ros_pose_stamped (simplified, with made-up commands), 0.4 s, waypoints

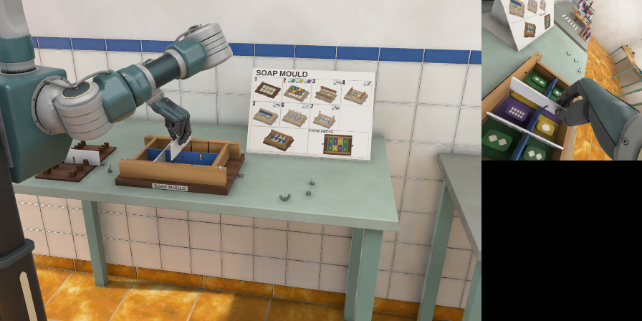R 490 -100 121, 1 0 -100, 25 -97 0, 0, tips 15 39 124, 24 53 125, 6 53 125, -10 42 56, -22 42 51. Base. Camera -636 -881 669, 81 41 -42, 45 -89 -1
pose: {position: {x: 0.4904, y: -0.1005, z: 0.1215}, orientation: {x: 0.992, y: 0.128, z: 0.005, w: 0.001}}
gripper: {position: 0.0000}
thumb: {thumb_x: 0.0149, thumb_y: 0.0387, thumb_z: 0.1240}
index: {index_x: 0.0236, index_y: 0.0534, index_z: 0.1255}
middle: {middle_x: 0.0064, middle_y: 0.0534, middle_z: 0.1252}
ring: {ring_x: -0.0098, ring_y: 0.0421, ring_z: 0.0561}
little: {little_x: -0.0219, little_y: 0.0418, little_z: 0.0507}
base: {forward: 0.0000, left: 0.0000, turn_left: 0.000}

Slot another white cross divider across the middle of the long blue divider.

pose: {position: {x: 0.4907, y: -0.1000, z: 0.1127}, orientation: {x: 0.992, y: 0.128, z: 0.016, w: 0.007}}
thumb: {thumb_x: 0.0159, thumb_y: 0.0486, thumb_z: 0.1203}
index: {index_x: 0.0224, index_y: 0.0480, index_z: 0.1235}
middle: {middle_x: 0.0054, middle_y: 0.0487, middle_z: 0.1233}
ring: {ring_x: -0.0099, ring_y: 0.0423, ring_z: 0.0560}
little: {little_x: -0.0212, little_y: 0.0411, little_z: 0.0513}
